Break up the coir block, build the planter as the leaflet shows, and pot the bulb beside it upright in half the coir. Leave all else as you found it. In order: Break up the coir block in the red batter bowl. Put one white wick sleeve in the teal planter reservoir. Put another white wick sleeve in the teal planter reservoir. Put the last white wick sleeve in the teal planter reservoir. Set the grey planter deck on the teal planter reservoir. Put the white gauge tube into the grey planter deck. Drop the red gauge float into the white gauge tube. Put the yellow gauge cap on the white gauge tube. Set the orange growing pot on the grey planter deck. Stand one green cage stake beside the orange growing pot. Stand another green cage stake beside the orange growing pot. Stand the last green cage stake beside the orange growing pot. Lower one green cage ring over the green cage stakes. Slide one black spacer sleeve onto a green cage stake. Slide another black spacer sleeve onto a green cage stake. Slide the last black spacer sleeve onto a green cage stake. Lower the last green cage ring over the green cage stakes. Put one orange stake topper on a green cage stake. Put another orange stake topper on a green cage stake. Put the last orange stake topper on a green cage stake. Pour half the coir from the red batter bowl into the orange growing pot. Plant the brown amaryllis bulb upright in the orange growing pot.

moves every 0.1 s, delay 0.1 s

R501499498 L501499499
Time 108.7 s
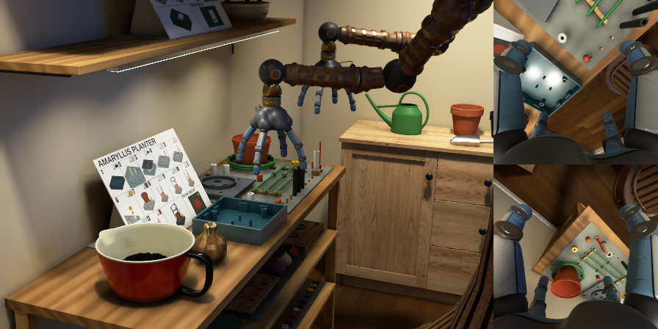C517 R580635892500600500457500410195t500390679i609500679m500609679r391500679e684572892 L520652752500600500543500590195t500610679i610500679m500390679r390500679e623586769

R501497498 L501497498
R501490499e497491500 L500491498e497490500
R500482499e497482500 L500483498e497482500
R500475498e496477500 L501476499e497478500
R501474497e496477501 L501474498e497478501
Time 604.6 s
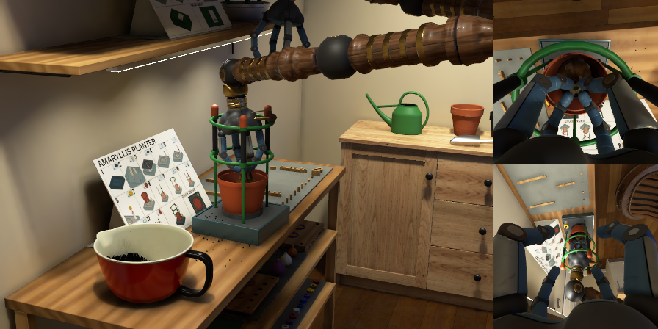C517 R525573777486597479522482404109t500435679i564500679m500564679r436500679e638528789 L499647721512599493531490405022t500521677i519500676m500479676r479500677e557555647

hold
hold
hold
hold
hold
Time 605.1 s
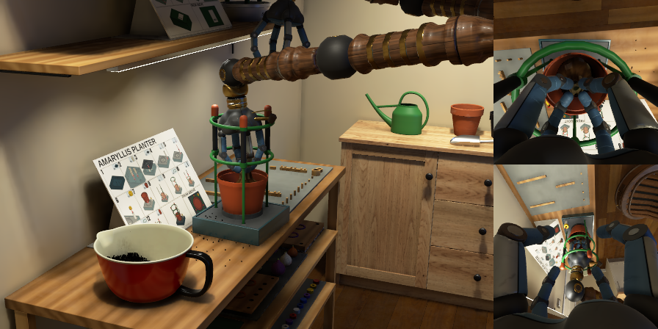C517 R525573777486597479522482404109t500435679i564500679m500564679r436500679e638528789 L499647721512599493531490405022t500521677i519500676m500479676r479500677e557555647

hold
hold
hold
hold
hold
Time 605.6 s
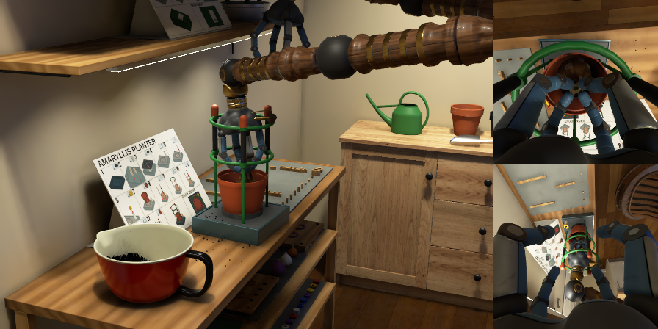C517 R525573777486597479522482404109t500435679i564500679m500564679r436500679e638528789 L499647721512599493531490405022t500521677i519500676m500479676r479500677e557555647

hold
hold
hold
hold
hold
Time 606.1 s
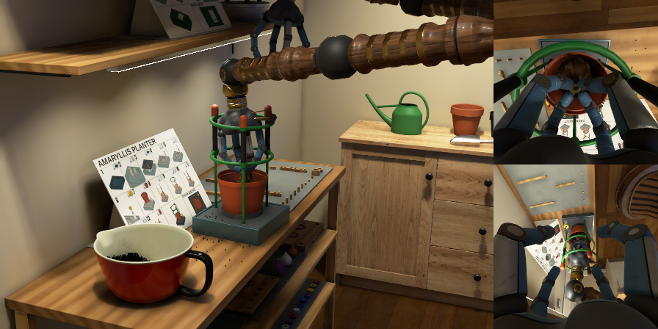C517 R525573777486597479522482404109t500435679i564500679m500564679r436500679e638528789 L499647721512599493531490405022t500521677i519500676m500479676r479500677e557555647

hold
hold
hold
L505500495
L505497495
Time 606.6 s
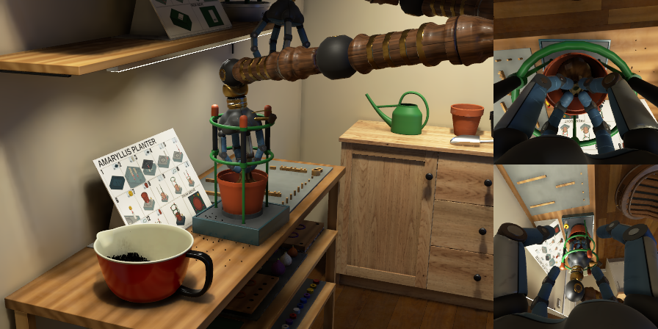C517 R525573777486597479522482404109t500435679i564500679m500564679r436500679e638528789 L499647721512599493531490405022t500521677i519500676m500479676r479500677e557555647

L505493495
L503489495
L502486496
L503486496t500498500i497500499m500503499r503500499
L504491496t500497499i496500498m500504498r504500498
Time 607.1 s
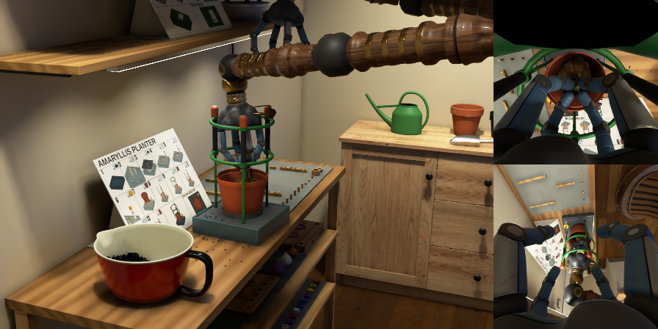C517 R525573777486597479522482404109t500435679i564500679m500564679r436500679e638527789 L499643721512599493531489405021t500521677i518500676m500480676r482500676e556554646

Lt500503501i504500502m500497502r497500501
Lt500504503i507500504m500495504r494500504
Lr493500504
L504498495t500501501
hold
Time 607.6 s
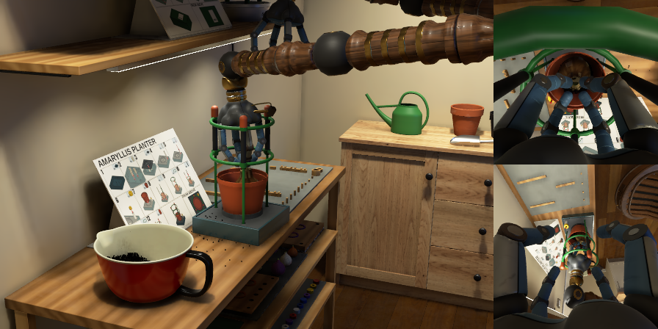C517 R525573777486597478522482404109t500435679i564500679m500564679r436500679e638527789 L499642722512599493531489405026t500523679i522500679m500477679r478500679e555553645

hold
L503498496
hold
hold
hold
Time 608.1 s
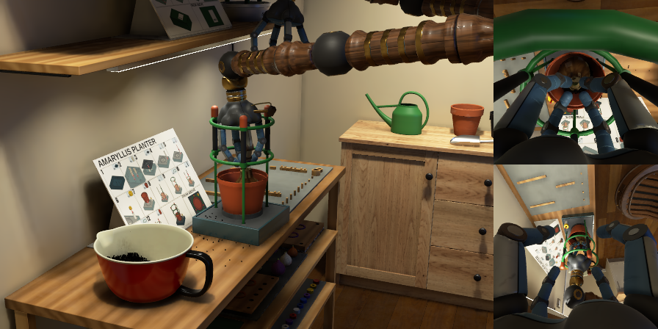C517 R525573777486597479522482404109t500435679i564500679m500564679r436500679e638527789 L499642721512599493531489405026t500523679i523500679m500477679r477500679e555553644

hold
hold
hold
hold
hold
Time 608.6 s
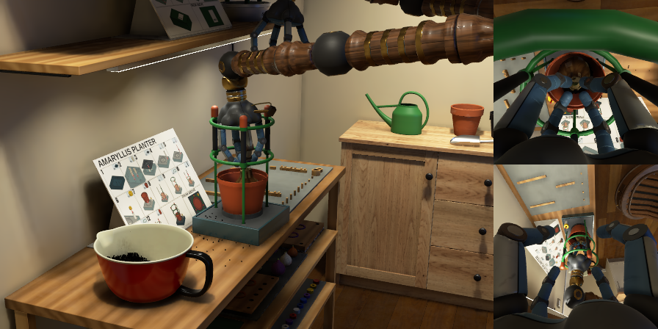C517 R525573777486597479522482404109t500435679i564500679m500564679r436500679e638527789 L499642721512599493531489405026t500523679i523500679m500477679r477500679e555553644

hold
L502491497502500503500
L501486497503500505500
L499489496
hold
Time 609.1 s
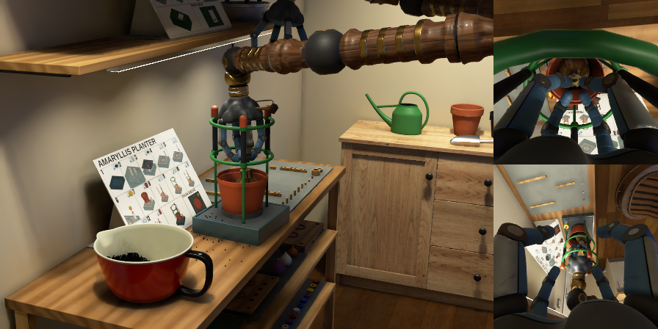C517 R525573777486597478522482404109t500435679i564500679m500564679r436500679e638527789 L498639721507600495531493405026t500523679i523500679m500477679r477500679e549551637

L503499499
hold
R501499498 L502498497
L501498496
hold
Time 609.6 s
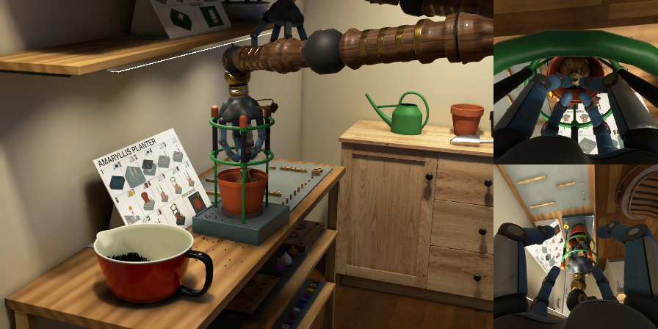C517 R525573777486597478522482404109t500435679i564500679m500564679r436500679e638528789 L498638722508600495531493405026t500523679i523500679m500477679r477500679e549551636

hold
hold
hold
hold
L500489500502500504500
